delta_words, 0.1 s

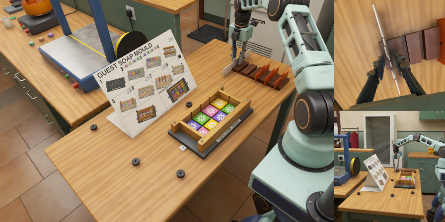R 293 726 1077, 0 100 -1, 69 -1 -72, 29. Base. Camera 774, -7 70 71, 100 10 0

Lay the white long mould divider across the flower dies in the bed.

R down 5 tipaway 0 close 29 B500500500
